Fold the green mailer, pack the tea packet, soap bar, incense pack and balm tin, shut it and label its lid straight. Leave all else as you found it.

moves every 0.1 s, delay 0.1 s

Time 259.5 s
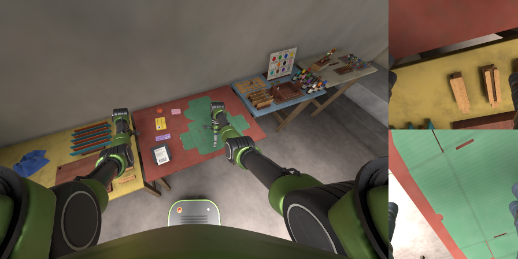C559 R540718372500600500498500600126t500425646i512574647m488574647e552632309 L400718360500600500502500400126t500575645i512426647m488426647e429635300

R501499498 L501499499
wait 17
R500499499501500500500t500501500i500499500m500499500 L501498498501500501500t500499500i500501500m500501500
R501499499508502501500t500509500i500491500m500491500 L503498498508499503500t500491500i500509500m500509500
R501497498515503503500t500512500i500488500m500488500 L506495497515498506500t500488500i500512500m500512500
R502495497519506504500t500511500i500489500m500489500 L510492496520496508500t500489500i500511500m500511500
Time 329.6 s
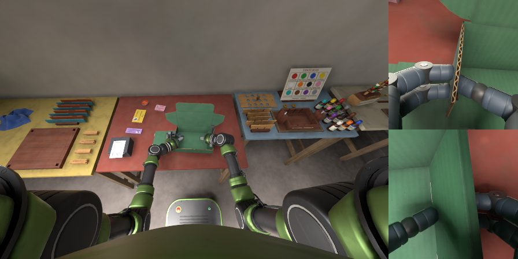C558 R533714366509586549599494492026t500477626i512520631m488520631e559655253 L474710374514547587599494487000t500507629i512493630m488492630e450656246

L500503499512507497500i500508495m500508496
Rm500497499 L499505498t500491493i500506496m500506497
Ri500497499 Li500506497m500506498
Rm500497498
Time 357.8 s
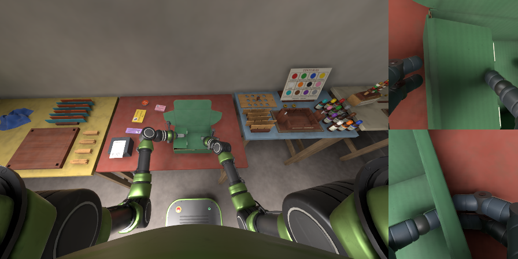C558 R534716367516578560597498476003t500488627i512507629m488511629e561655247 L479703364527585545596475488067t500544644i512459643m488460643e450655255

L499524500495496508500t500477495i500516497m500516497
L497522501496496508500t500484496i500512497m500512497
L496518501498496508500t500492497i500508497m500507497
L497516500499497508500t500498499i500506498m500505498
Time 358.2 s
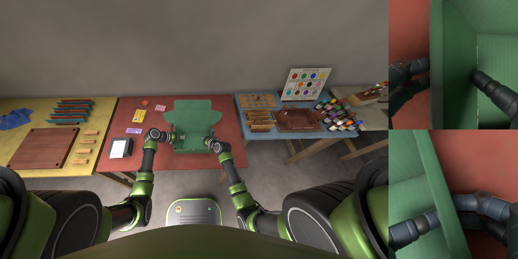C558 R534716367516578560597498476003t500488627i512507629m488511629e561656247 L478709364518589542598483493042t500528642i512469641m488469642e450655256

L497511499501496508500t500499499i500505498m500505498
L496507499502496508500t500498498i500504498m500504498
L495504498502496507500t500497497i500503498m500503498
L495502499503497506500t500496497i500502498m500502498
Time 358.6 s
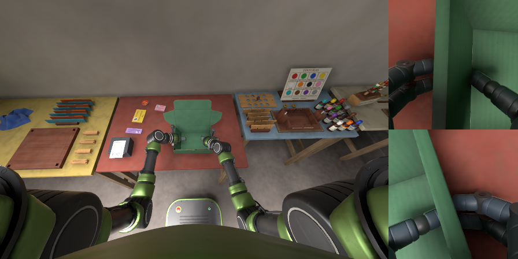C558 R534716367516578560597498476003t500488627i512506629m488511629e561655247 L477713364508590544600492497036t500526640i512473639m488473640e450655255

Rt500514491i500487491m500485491 L495501499503497506500t500495497i500502498m500502498
L495501499503498506500t500497497i500500498m500500498
L495501498503498505500t500495497i500502498m500502498
L495500499503497505500t500497497i500501498m500501498
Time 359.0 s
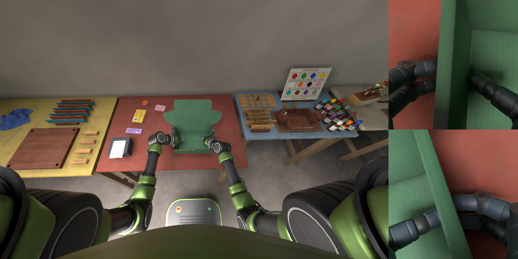C558 R534716367516578560597499476003t500488627i512506629m488511629e561655246 L475714364500589546600499500032t500524637i512475637m488475637e450655253

L495500499503497504500t500494497i500503498m500503498
L496500499502498503500t500497498i500501499m500501499
L496500499502499503500t500480482i500519488m500519488
L497500499501499503500t500480482i500519488m500519488
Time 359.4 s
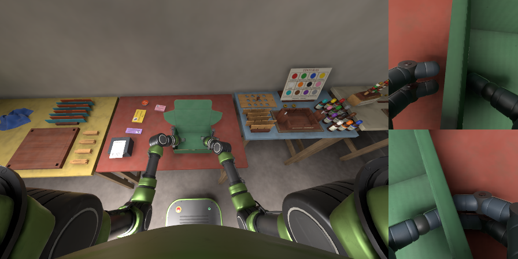C558 R534716367515578560597499477003t500488627i512506629m488511629e561655246 L473714364495587549600504503021t500519633i512480633m488480634e450655251

L498500499501499502500t500479483i500521488m500521488
Lt500488492i500511495m500511495
Li500511496m500510496
Lt500487492
Lt500486491i500511495m500511495
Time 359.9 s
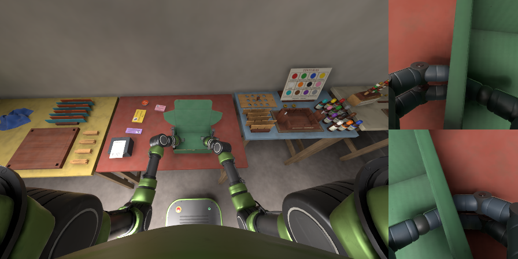C558 R534716367515578560597499477003t500488627i512506629m488510629e561655246 L472714364492587549600506504004t500511626i512491628m488490628e450655250

Lt500488493i500509496m500509496
Lt500488492
Lt500489493i500508496m500508496
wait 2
L499501499505500500500
L499504499510500500500
L500506499513500500500i500509495
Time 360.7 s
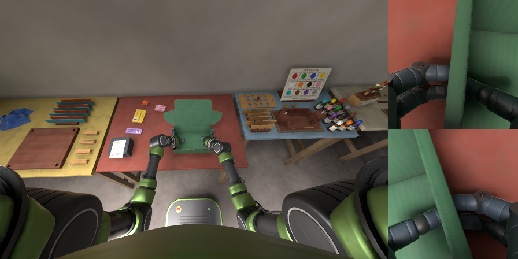C558 R534716367515578560597499477003t500488627i512506629m488511629e561655246 L472715364492585552600506504004t500511627i512491629m488491629e450655250

L500506500513500500500t500487491i500510494m500510494
L500505500511500500500t500485489i500512492m500511493
L500507500t500488492i500510494m500509495
L501508500507502499500t500496497i500503498m500503498
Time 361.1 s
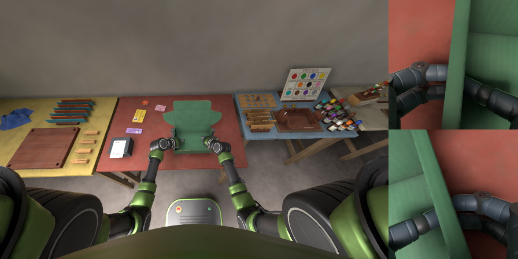C558 R534715368516578561597499476003t500488627i512506629m488511629e561656247 L472715365493581558600505505003t500511627i512491629m488491629e450656248

L503509500508503498500t500501500i500499500m500499500
L503511500508503498500t500502500i500498500m500498500
L502513498t500504500i500497500m500497500
L502515496
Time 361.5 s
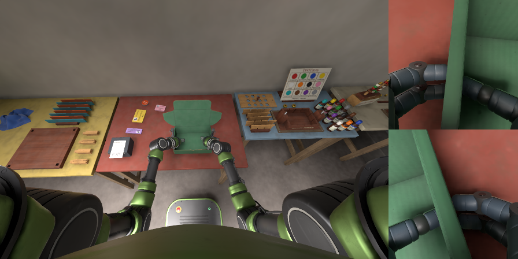C558 R534716367516578560597498476004t500488627i512506629m488511629e561656247 L473715365495581558600504504008t500513627i512488630m488488629e450656248

L501517496
Lt500499500m500499500
Lt500499500
L501511497
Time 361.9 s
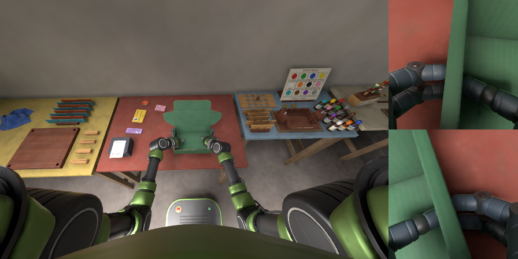C558 R533716368516578560597498476003t500488627i512506629m488511629e561656248 L473715366495581558600504504012t500515627i512487630m488486629e450656248

L501507497i500499500m500499500
L501506497t500501501i500498500m500498500
Lt500502502m500498501
Li500498501m500498501
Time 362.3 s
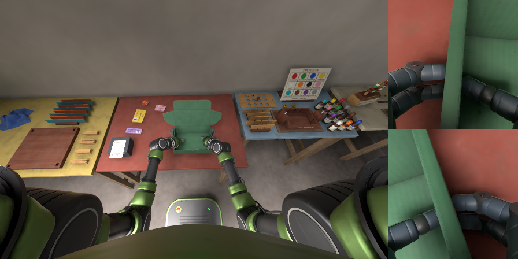C558 R534716367516578560597498476004t500488627i512506629m488511629e561656247 L473715365495581558600504504013t500515627i512485630m488485629e450656247

Lt500502502
hold
Li500499500
L501505496t500505500i500495500m500495500
L503499497504500501500t500505500
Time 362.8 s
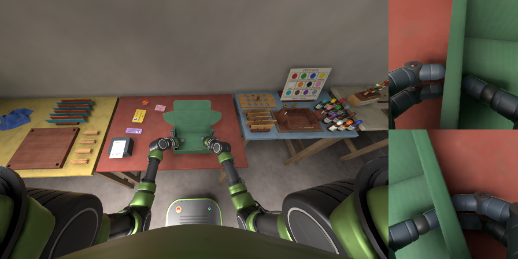C558 R534716367516578560597498476004t500488627i512506629m488511629e561656247 L473715365495580559600503504016t500517630i512484631m488484630e450656247

L504496497502498502500t500505500i500495500m500495500
L505494497502497504500
L504494498501496504500
L503495499501498503500
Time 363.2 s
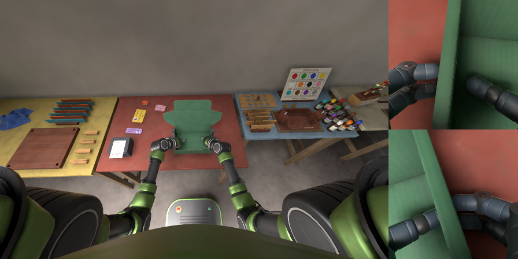C558 R534716367516578560597498476003t500488627i512506629m488511629e561656247 L474714364491580559600506506027t500522630i512479631m488479630e450656246

hold
hold
hold
L498501499499500499500t500499500
L496502498497501499500t500496498i500503499m500503499
